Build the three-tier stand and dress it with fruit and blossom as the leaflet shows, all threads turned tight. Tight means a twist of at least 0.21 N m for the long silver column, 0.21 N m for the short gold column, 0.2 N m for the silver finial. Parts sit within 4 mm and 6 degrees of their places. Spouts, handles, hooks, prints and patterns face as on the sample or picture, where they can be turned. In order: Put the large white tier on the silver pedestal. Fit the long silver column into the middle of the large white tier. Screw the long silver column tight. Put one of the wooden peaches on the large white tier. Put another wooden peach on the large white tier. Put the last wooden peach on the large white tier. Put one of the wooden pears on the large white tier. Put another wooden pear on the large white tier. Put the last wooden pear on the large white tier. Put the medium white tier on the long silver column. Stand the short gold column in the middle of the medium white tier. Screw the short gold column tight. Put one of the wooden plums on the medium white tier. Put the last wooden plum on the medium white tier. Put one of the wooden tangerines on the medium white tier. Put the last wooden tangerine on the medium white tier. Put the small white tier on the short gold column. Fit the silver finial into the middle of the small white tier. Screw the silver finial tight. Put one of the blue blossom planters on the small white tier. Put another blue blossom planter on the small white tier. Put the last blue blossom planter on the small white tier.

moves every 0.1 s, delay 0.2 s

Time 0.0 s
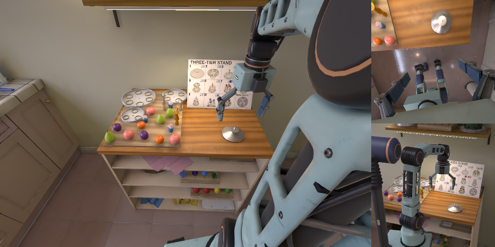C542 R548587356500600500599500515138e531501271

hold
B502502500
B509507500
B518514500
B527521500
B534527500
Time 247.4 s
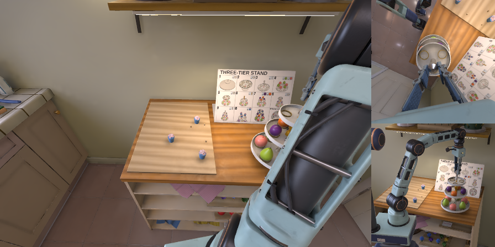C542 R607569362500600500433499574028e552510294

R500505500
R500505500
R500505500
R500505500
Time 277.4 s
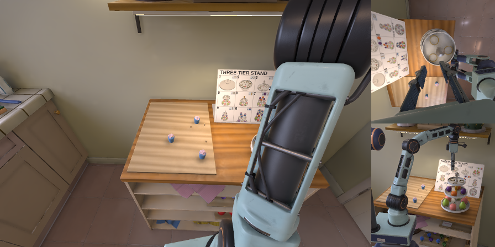C542 R594564369500600500526501403043e541511301

R462527526500490500500
R462528526500489500500
R463529526500488500506
R464529526501489500500
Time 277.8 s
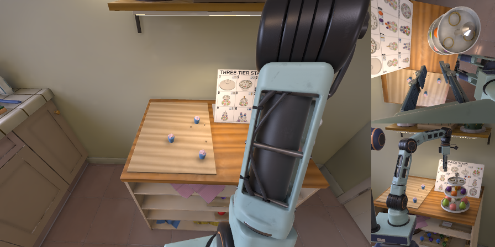C542 R576575381500600500539500408043e536511304

R464529525501489500500
R463530525500489500500
R464531525500489500500
R464531526501489501500
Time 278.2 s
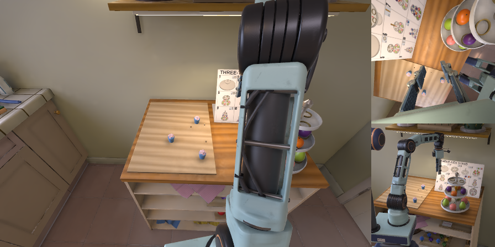C542 R561588392501600500554500416049e531514309

R464531526501489501500
R465531525501489500500
R465532524501489500500
R465532524501489500500
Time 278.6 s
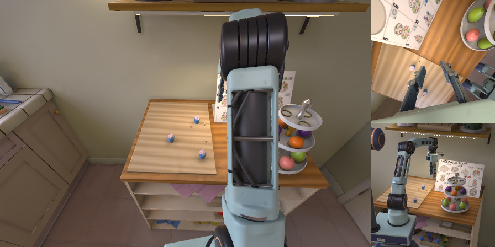C542 R547600402500600500566500425049e526520317

R466533525500490500500
R466533525500491500500
R467534524501494500500
R472533520501496500500
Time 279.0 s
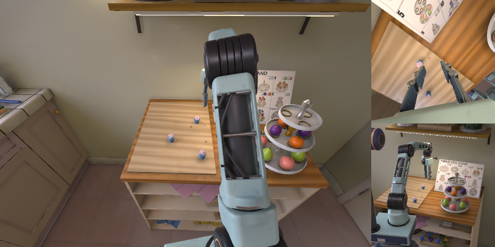C542 R530615414501600500578499437049e522528327

R478530515
R488523509
R494516504
R499507501501500501500
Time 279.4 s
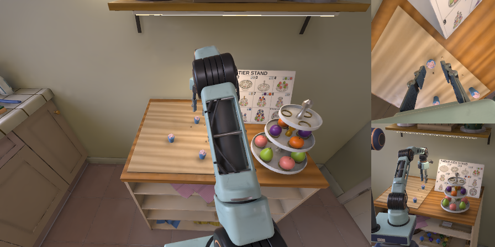C542 R519629422501600500581499442049e517540335

hold
hold
hold
R499503500
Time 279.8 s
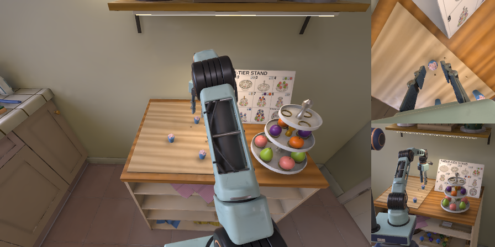C542 R518632422500600500581500441049e516542337

R498507499
R497513498
R497516498
R498517499
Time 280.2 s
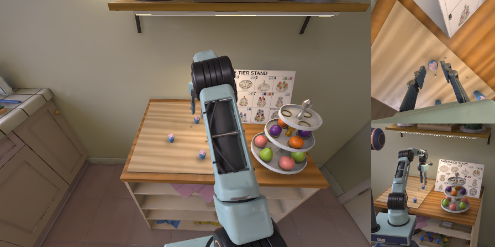C542 R518634422500600501581500441049e516542337

R499515499
R500510500
R500505500
R500502500
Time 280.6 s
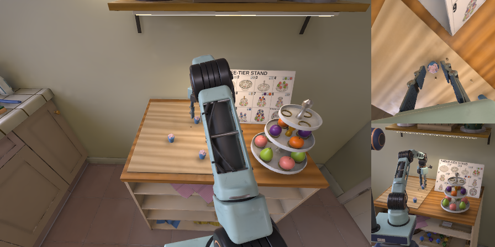C542 R517641422500600500581500441049e516543338

hold
R500500500500500500480
hold
hold
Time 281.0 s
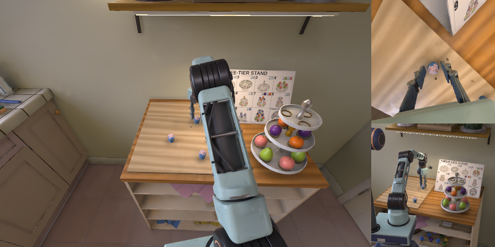C542 R517642422500600500581500441049e515544338

hold
hold
hold
R500500500500500500494
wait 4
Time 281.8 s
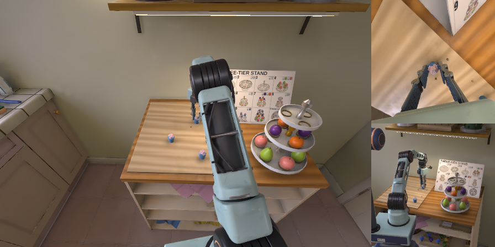C542 R517642422500600500581500441033e515544338

hold
hold
R500496500
R500491500
R501485500
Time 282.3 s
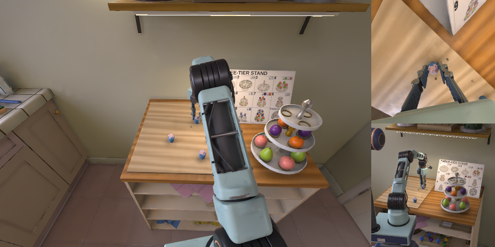C542 R517642422500600500581500441032e515544338

R501480499
R506473497
R514469493
R525466488500502501500
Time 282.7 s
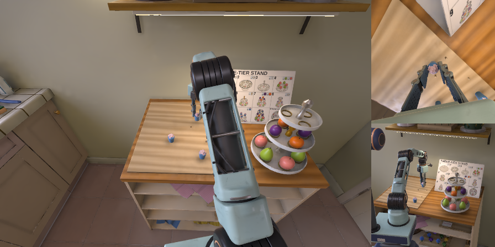C542 R517634421500600501581500441032e516542337

R534464484499503501500
R539463481499505500500
R539464481499508499500
R540464480500510499500
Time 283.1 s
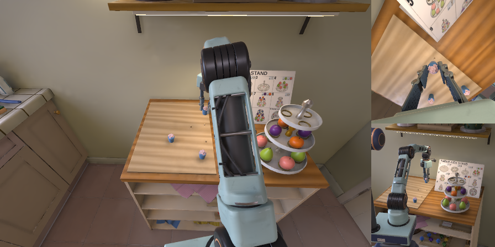C542 R527621417499600501580501440032e521533331

R539466480499511500500
R540466480499512500500
R541466480499512500500
R540467480500512500500
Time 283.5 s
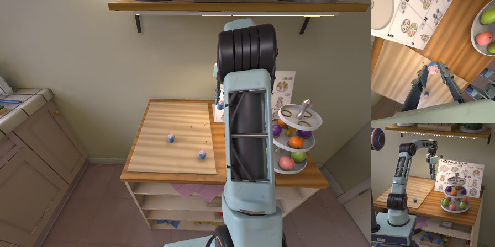C542 R546604407500600501569501427032e527524323

R541468480500512500500
R542468478499512499500
R542469478499512499500
R541470479500512500500
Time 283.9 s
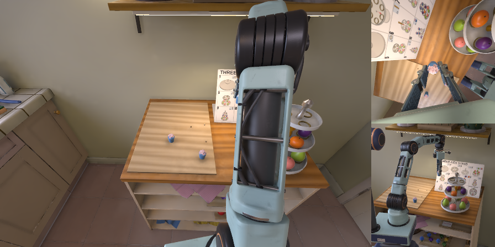C542 R564590398500600501555501416032e533519316

R542470478500512500500
R543471478499511500500
R543471478499511500500
R543473477500512500500
